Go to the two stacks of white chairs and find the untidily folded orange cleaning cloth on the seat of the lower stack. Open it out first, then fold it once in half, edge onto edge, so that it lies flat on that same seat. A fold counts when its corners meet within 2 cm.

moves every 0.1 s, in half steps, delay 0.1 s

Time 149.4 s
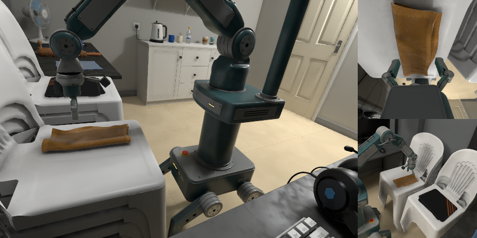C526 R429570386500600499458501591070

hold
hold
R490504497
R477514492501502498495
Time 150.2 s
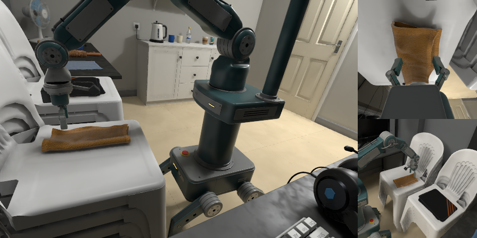C526 R418578381500600500461500592060

R466548486
R486550497
R497540501
R502526501
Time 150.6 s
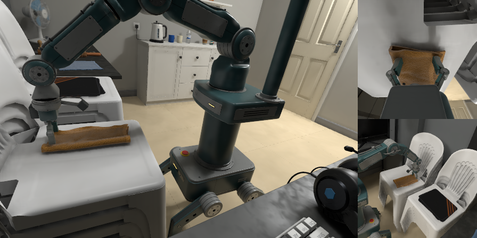C526 R413588379500600500462500593060

R502512501
hold
hold
R501484503
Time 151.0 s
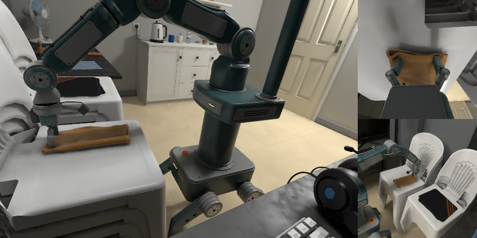C526 R413590379500600500462500593062

R503464504
R514442508
R531430514498500499503
R554434522
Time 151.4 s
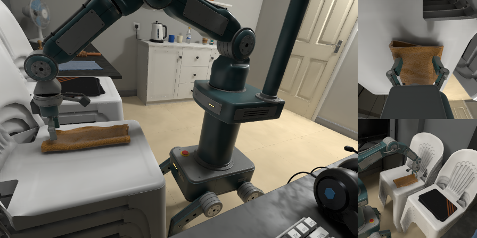C526 R415582380500600500462500593060

R573446533500500500505
R583452536
R585454537
R585454537
